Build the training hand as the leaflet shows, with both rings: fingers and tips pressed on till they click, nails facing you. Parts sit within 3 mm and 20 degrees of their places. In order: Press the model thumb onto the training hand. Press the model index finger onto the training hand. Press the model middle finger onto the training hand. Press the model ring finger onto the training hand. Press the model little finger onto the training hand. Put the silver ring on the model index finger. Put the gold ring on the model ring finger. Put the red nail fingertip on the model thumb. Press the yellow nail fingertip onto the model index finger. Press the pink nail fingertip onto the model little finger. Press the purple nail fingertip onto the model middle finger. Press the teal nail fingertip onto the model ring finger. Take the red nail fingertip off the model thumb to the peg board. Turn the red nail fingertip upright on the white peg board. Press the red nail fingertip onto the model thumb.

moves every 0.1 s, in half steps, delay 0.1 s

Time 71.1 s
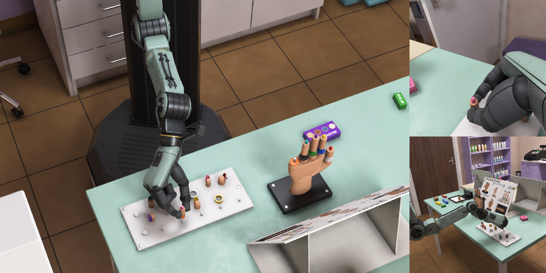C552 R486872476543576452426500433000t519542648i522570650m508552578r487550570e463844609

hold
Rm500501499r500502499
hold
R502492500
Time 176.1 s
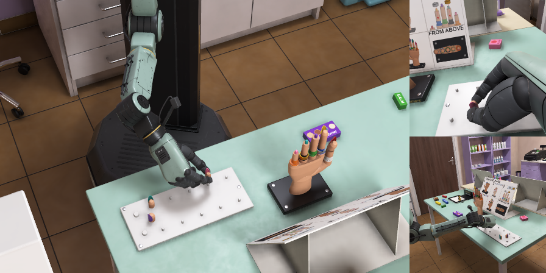C552 R502875505570571508512500401000t519542648i521569651m508553579r487550571e458845615

hold
Rm500500499r500502499
hold
R500498500
R504486498
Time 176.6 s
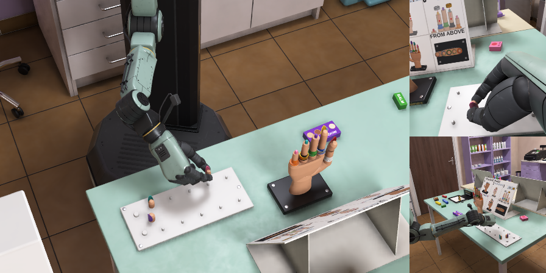C552 R502872505570571509512500401001t519542648i521569651m508554576r487552568e458845615

R510470499
R520460497
R528456496
R536450494500502500500
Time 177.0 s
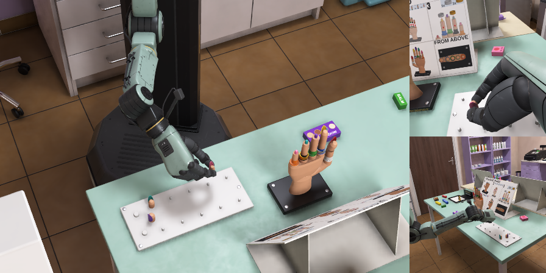C552 R506866504570571509512500401001t519542648i521569651m508554576r487552568e458845614

R544446495500504500500
R554442495500504500500
R562438494500504498500
R569436490500506498500
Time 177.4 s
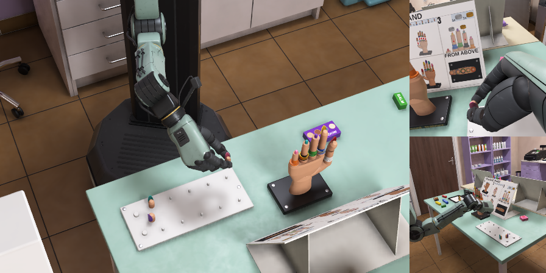C552 R518851502570571506509500400001t519542648i521569651m508554576r487552568e461844609

R571436490500506500500
R571440490500504500500
R569446492500504498500
R565452492498506498500
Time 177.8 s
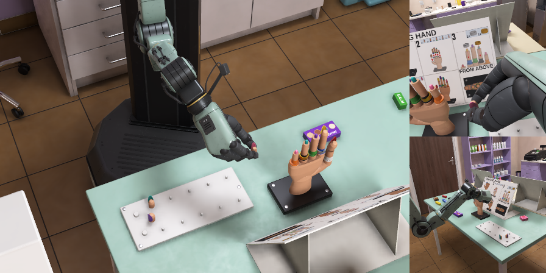C552 R532840500571571504505501400001t519542648i521569651m508554576r487552568e465842603

R560456493498506500500
R556462493500504500500
R552470493
R548478495500502500500
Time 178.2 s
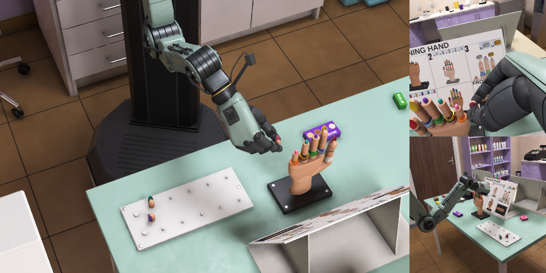C552 R547830498571571501501500400001t519542648i521569651m508554576r487552568e474839594

R542486494
R534498496
R526510495
R514518497
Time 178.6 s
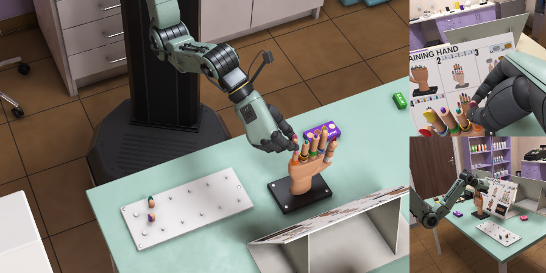C552 R555829497571571501501500400001t519542648i521569651m508554576r487552568e478837592

R504520500
hold
hold
hold
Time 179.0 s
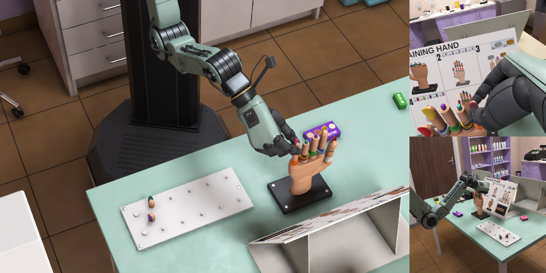C552 R556832497571571500501500400001t519542648i521569651m508554576r487552568e477838593

hold
R500502500t503516495i503483494
Rt503517495
R500504500
R500506500
